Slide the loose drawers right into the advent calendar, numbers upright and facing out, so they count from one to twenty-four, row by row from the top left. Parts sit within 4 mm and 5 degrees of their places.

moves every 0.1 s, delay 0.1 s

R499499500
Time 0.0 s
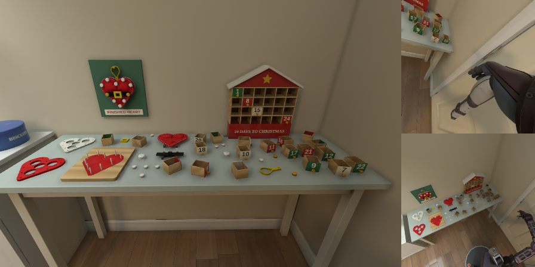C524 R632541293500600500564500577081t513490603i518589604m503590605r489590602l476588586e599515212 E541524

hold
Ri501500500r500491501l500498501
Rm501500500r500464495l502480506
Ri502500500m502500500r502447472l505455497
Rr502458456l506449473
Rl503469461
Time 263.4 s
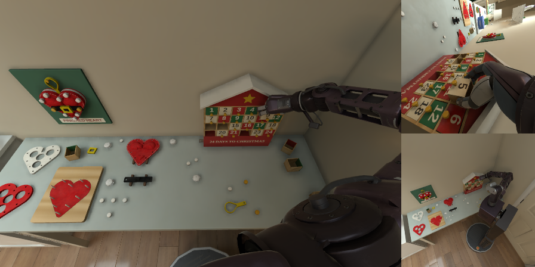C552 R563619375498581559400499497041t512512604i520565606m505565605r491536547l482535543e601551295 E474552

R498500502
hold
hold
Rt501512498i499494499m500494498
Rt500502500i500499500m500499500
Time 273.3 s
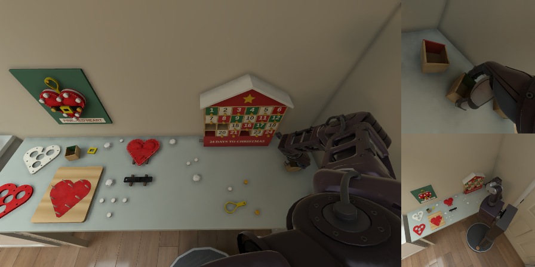C552 R603675351500600500600500509051t513508605i520572606m505572605r492534553l483533548e582575312 E474552

Rr500500498l500500498
hold
Rr500500498l500500498
R499493499
R499482499
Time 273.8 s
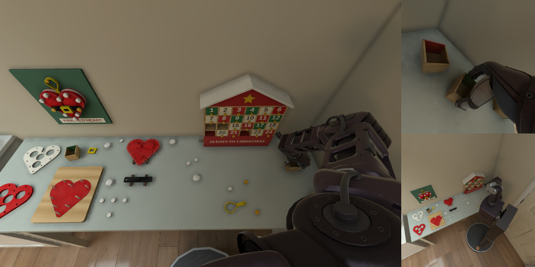C552 R603675351500600500600500509051t513508605i520571605m505571605r492534550l482533546e582575312 E474552

R498468497500498500500t500519497r500501498l500501499
R495457494500496500500
R492452490500489500500
R489455487500480500500
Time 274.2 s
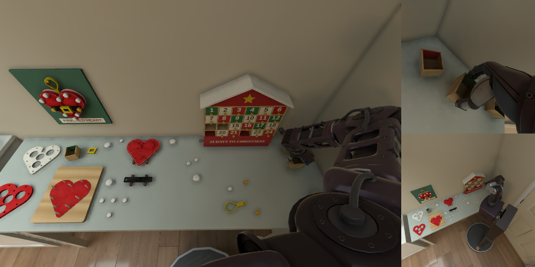C552 R602664350500600500599500511051t512508604i520571605m505571605r492535548l482534544e589566308 E474552

R487461484500473500500t501519498i500492500r499501499l500501499
R484468482500470500500
R483474481500469500500
R482480480500469501500
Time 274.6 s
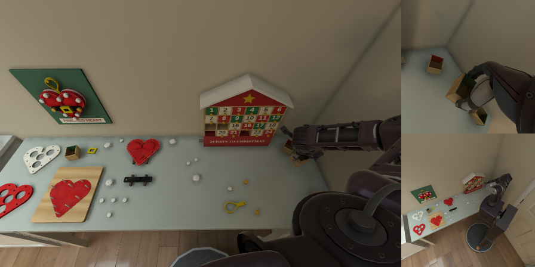C552 R598648344500600500590500543051t512508604i520571605m506571605r491535547l482535543e601555295 E474552

R482484480500470501500e514486469
R482486480499470500500e512488470
R483488482499470500500e511490470
R484490484500470500500e507489475
